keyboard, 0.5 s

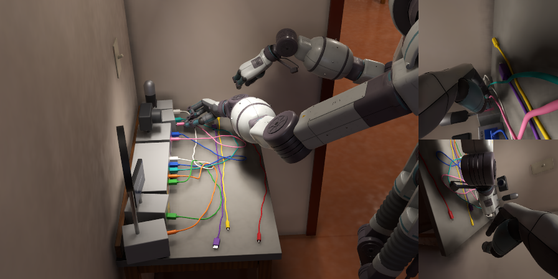R 104 940 1734, -27 81 53, -89 1 -46, 7, tips 21 38 153, 24 78 155, 9 54 93. L -123 1046 1631, -87 48 -13, 20 10 -97, 0, tips 22 -47 153, 25 -69 155, 9 -54 92. Base. Camera 1084, -2 57 82, 100 4 0

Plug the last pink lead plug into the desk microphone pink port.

L> a6 r3 w2 i1 q4 l3 thumb 1 -5 -1 index 1 5 -2 middle 0 0 -6
